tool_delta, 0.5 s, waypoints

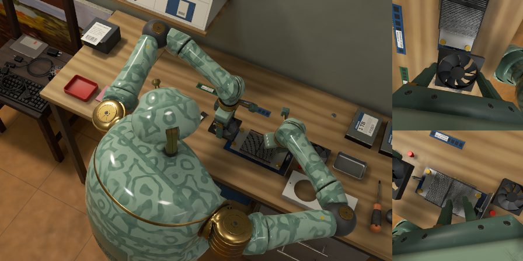R 301 1323 833, -7 92 39, 98 0 17, 25. L 136 1321 908, 0 100 0, -47 0 -88, 91. Base. Camera 1419, 2 83 56, 100 -2 0

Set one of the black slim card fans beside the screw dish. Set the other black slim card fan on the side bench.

R475511492470479598500 L458509536500499500490 B500500500
